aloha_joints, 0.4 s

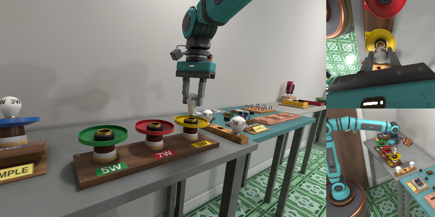R joints 10 -2 108 0 73 57, 621 -102 898, 0 0 -100, 93 38 0, 39. Camera 226 237 978, 84 -50 -21, -50 -87 5
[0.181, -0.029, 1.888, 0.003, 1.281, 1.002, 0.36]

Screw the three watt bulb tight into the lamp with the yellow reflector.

[0.180, -0.022, 1.919, -0.005, 1.240, 1.014, 0.32]
